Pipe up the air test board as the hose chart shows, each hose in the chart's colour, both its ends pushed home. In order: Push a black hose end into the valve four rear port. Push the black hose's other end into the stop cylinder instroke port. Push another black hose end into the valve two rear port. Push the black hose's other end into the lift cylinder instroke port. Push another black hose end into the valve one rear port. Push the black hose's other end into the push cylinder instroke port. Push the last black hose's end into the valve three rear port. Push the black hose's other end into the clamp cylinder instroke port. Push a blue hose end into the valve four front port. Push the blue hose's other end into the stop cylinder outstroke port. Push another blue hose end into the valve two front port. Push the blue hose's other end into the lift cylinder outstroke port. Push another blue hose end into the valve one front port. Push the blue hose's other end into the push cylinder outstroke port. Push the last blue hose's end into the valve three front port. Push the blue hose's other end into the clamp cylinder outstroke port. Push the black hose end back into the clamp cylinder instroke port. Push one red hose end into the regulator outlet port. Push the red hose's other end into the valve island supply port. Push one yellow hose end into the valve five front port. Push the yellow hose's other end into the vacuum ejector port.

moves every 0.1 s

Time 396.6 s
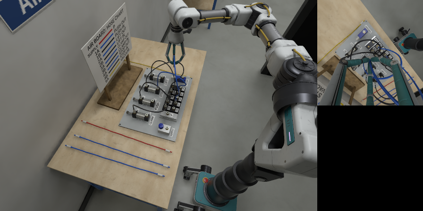C556 R523679451500600499505499400004t500492699i508504700m493504700e614616453

R463529556501488501500e463501497
R472532547501492501500e470501496
R481531537e476502497
R490525523502498501500
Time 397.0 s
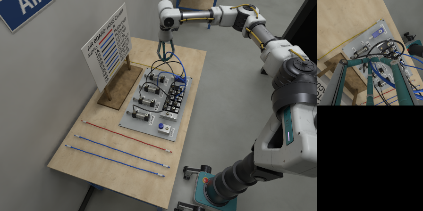C556 R512690468501600498517498401004t500492699i508504700m493504700e602617452

R496517512
R499507504t500505499i492496497m509495497
hold
Rt500505498
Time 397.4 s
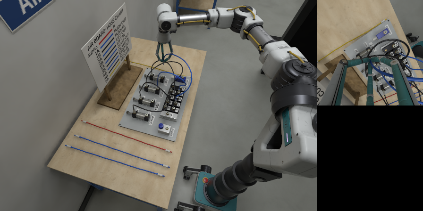C556 R510695471500600499517499402004t500492700i508504700m493504701e601618452

Ri491495497m509495496
hold
hold
hold
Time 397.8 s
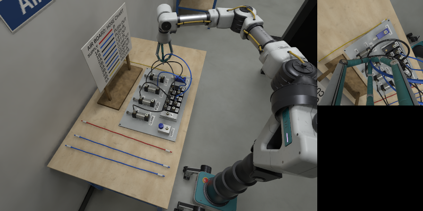C556 R510695472500600500517500401004t500491699i508504700m493504700e601618452

hold
R501498498
hold
R501498497
hold
R501498498
hold
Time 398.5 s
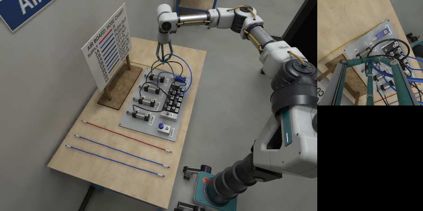C556 R510695471500600500517500401004t500491699i508504700m493504700e601618452

hold
R501509498
R501522498
R501537498
R501544499
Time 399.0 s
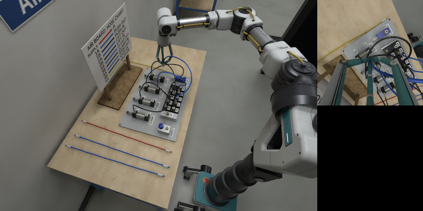C556 R510701471500600500517500401004t500491699i508504700m493504700e601620451

R501542499
R501535499
R501523498
R501513498
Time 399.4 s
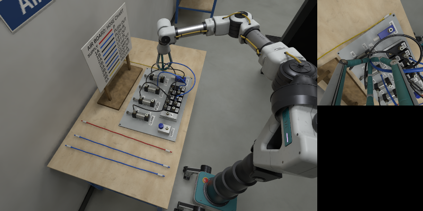C556 R511715471500600500517500401004t500491699i508504700m493504700e599624451

R501505498
hold
hold
hold
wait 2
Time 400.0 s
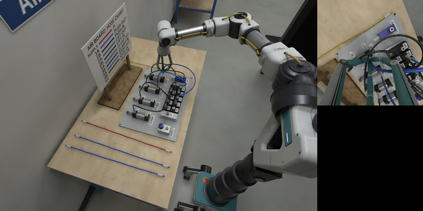C556 R511716471500600500517500401004t500491699i508504700m493504700e599625451

hold
R500504499
R500510499
R499512498
R499510498
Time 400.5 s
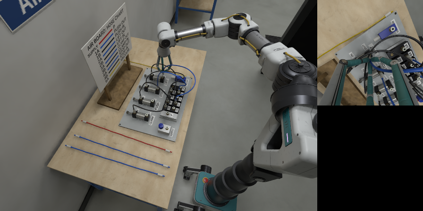C556 R510719471500600500517500401004t500491699i508504700m493504700e599626451

R498507498
R499505497
R500504497
R500504498
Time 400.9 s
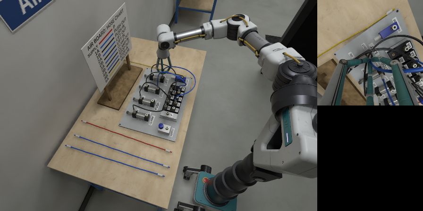C556 R510721471500600500517500401004t500491699i508504700m493504700e598627450

R500503498e496499499
R500503499
R500502500
R500502502t500507498i490495496m510494496
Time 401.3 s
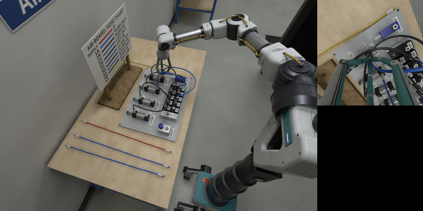C556 R509723471500600500517500401004t500492699i508504700m493504700e597626450

R500502504i489494496m511493496
R500502505i489494495m512493495
R500504503
R501505501
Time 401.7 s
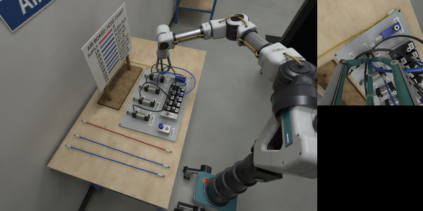C556 R509723472500600500517500401004t500492699i508504700m493504700e596627450

Rt500507498
hold
hold
R501505500t500508497i487493495m513492494
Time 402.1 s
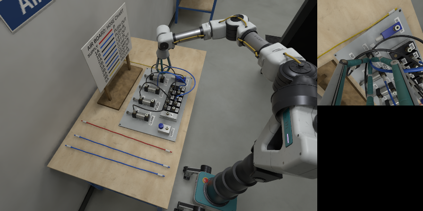C556 R509723473500600500517500401004t500492699i508504700m493504700e596627450

R501508500t500510497i486492495m514491494
R501511500t500507498i489494496m512493496
R501514499
R501516499
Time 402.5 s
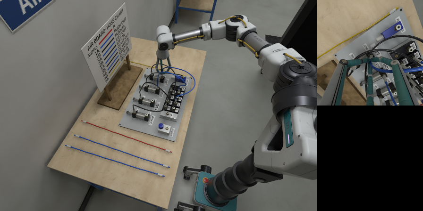C556 R509724473499600500517500401004t500492699i508504700m494504700e595627450

R502517499
R502514500
hold
hold
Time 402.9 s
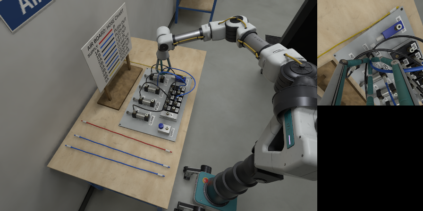C556 R509725473499600500517500401004t500492699i508505699m494504700e595628449

hold
R502508500t500506498i489494497m510493496
R502504500t500501499i495497498m504497498
R502502500t500494500i503502499m495502499
R502500500t500491501i507504500m491504500
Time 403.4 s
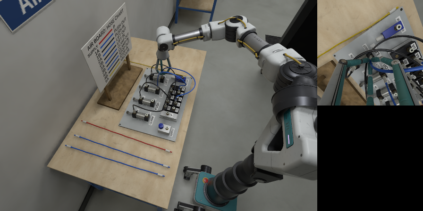C556 R509725473500600500517500401006t500491698i509505698m493505699e595628449

R502498500t500490501i507504501m491504500
R501492499t500493501i505503501
R499482497i501501500m499501500
R497471496
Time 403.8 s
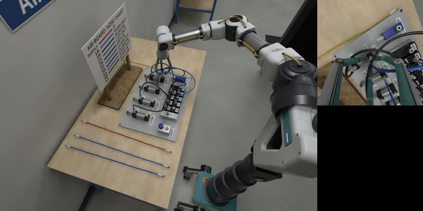C556 R509725473500600500517500401024t500481699i516509699m484509699e596627450

R494456496
R492443497e496480501
R491431497
R492423496t500496500i503502500m497502500
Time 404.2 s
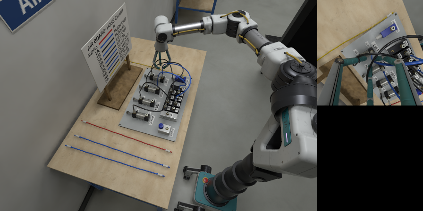C556 R506707473500600500517500401024t500481700i516510700m485509699e596622450

R494420495t500493500i505503500m494503500
R496421492500502500500t500503500i498498500m501499500
R496431483500506500500t500512497i486491496m513492496
R494446469500511499500t500502500i499499500m501499500
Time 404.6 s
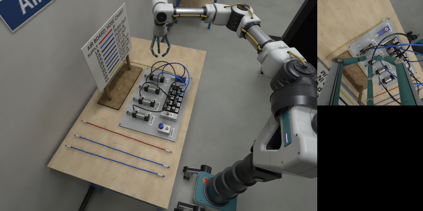C556 R504681471499600500515500401019t500483699i514508699m486508698e595614450

R490466451500517499500t500500501i501500501m500500501e490488497
R486482436500523499500t500507498i492495497m508496498e486491496
R483494425500527499500t500502500i499500500m500500501
R482499419499530500500
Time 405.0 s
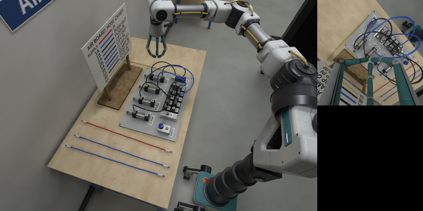C556 R500673452500600501491501400008t500488698i508504697m491505698e591611449

R481502416499531500500
R481503415499531500500e470499489
R481503415499531500500e468498487
R481502416500531500500e462497483
